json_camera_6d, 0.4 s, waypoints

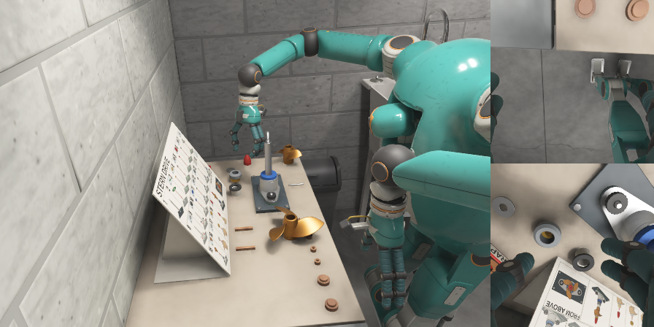R 3 -44 1209, -4 94 33, 75 25 -62, 62, tips 0 -45 146, 12 34 147, -12 35 147. L 260 209 735, 6 88 48, -5 -47 88, 126, tips 0 75 145, 12 -74 147, -12 -74 147. Base. Camera 1453, -5 -88 -47
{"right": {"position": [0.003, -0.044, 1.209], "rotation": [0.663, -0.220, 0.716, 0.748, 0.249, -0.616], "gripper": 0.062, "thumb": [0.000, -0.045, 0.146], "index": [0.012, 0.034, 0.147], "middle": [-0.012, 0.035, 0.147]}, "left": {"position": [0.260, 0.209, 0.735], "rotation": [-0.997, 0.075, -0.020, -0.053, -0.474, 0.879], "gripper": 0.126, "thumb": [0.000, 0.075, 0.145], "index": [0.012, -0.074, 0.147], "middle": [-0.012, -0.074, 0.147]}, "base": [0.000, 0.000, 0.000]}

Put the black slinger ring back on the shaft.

{"right": {"position": [-0.024, 0.002, 1.180], "rotation": [0.662, -0.328, 0.674, 0.749, 0.272, -0.604], "gripper": 0.051, "thumb": [0.000, -0.038, 0.146], "index": [0.012, 0.031, 0.146], "middle": [-0.012, 0.031, 0.147]}, "left": {"position": [0.260, 0.209, 0.735], "rotation": [-0.997, 0.074, -0.020, -0.053, -0.475, 0.879], "gripper": 0.126, "thumb": [0.000, 0.075, 0.145], "index": [0.012, -0.074, 0.147], "middle": [-0.012, -0.074, 0.147]}, "base": [0.000, 0.000, 0.000]}
